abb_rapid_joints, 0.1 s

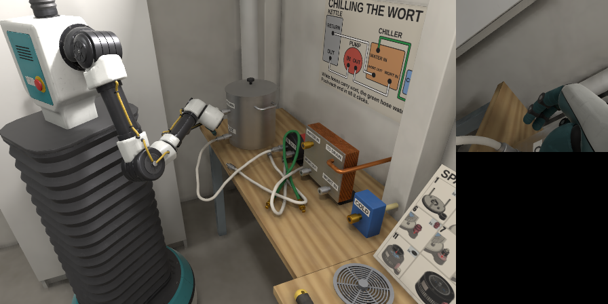R joints -10 22 119 58 -51 -59, 435 -192 123, 49 15 -86, 47 78 41, 35, tips 15 22 124, 24 71 125, 7 71 125, -10 40 66, -21 39 60. Torso joints 405. Base. Camera -484 -997 726, 67 54 -51, 59 -80 -5
MoveAbsJ [-10.0,22.3,118.6,58.1,-51.5,-58.7], vmax, fine, tool0;
g_MoveTo 34.7;
Set_thumb [14.5,21.6,124.3];
Set_index [23.7,71.3,125.3];
Set_middle [6.5,71.4,125.5];
Set_ring [-10.2,40.0,66.3];
Set_little [-21.3,39.1,59.6];
Set_torso [405.0];
Set_base [0.0,0.0,0.0];

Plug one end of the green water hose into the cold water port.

MoveAbsJ [-10.0,22.3,118.6,58.1,-51.4,-58.7], vmax, fine, tool0;
g_MoveTo 34.9;
Set_thumb [14.6,21.7,124.3];
Set_index [23.7,71.1,125.3];
Set_middle [6.6,71.4,125.5];
Set_ring [-10.2,40.0,65.6];
Set_little [-21.1,39.1,59.6];
Set_base [0.8,-0.8,-4.6];
